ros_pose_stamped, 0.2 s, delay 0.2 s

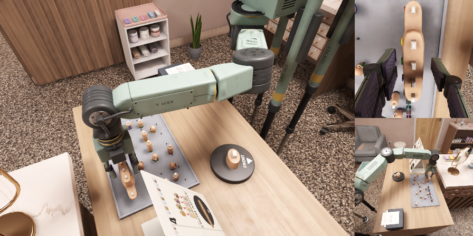R 811 220 86, 1 0 -100, 100 -6 1, 48. Base. Camera 815 594 658, -30 -61 -74, -88 47 -3
pose: {position: {x: 0.8110, y: 0.2201, z: 0.0861}, orientation: {x: 0.728, y: 0.685, z: 0.005, w: 0.004}}
gripper: {position: 0.0479}
base: {forward: 0.0000, left: 0.0000, turn_left: 0.000}

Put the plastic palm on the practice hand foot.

pose: {position: {x: 0.8110, y: 0.2201, z: 0.0865}, orientation: {x: 0.728, y: 0.685, z: 0.005, w: 0.004}}
gripper: {position: 0.0014}
base: {forward: -0.0001, left: 0.0001, turn_left: 0.000}
